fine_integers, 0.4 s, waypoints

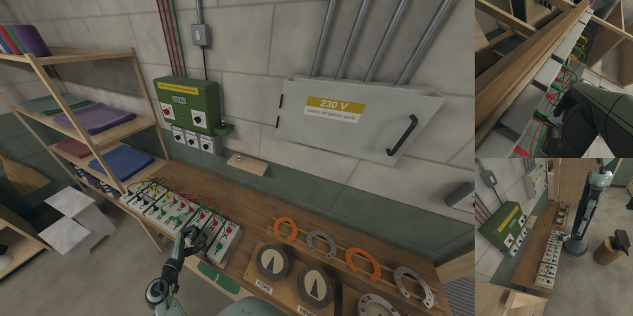R 386 -327 99, -42 -89 -17, 90 -43 0, 11, tips 22 35 129, 24 77 131, 8 53 89, -13 48 79. Base. Head -62 38. Camera 71 -76 839, 37 -70 -62, -88 -47 0
38558,-32726,9867,16770,10670,-14140,1119,2218,3474,12883,2378,7746,13059,842,5260,8850,-1337,4809,7880,0,0,0,-10828,6638

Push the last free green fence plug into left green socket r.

41231,-30467,15327,17966,10514,-13439,1102,2219,3508,12880,2358,7736,13107,796,5262,8909,-1339,4836,7938,20,0,3,-10824,6640
